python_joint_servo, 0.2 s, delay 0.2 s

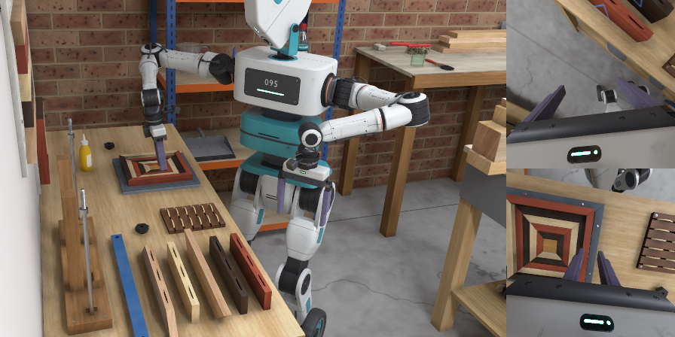R joints 38 92 -55 130 -92 77 -101, 273 -357 98, -10 10 -99, 67 75 0, 34. L joints 107 56 -117 117 -87 74 -121, 399 250 138, 0 0 -100, 0 -100 0, 128. Torso joints 364. Base. Camera 1782 768 957, -81 -41 -42, -47 88 6
right.servo_j([0.667, 1.599, -0.964, 2.260, -1.601, 1.351, -1.756])
right.gripper.move(0.034)
left.servo_j([1.872, 0.973, -2.043, 2.050, -1.520, 1.299, -2.110])
left.gripper.move(0.128)
torso.move(0.364)
base.move(0.000, 0.000, 0.000)

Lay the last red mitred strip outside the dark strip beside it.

right.servo_j([0.971, 1.314, -0.970, 2.448, -1.636, 1.689, -1.329])
left.servo_j([1.874, 0.973, -2.042, 2.051, -1.518, 1.301, -2.110])
torso.move(0.363)
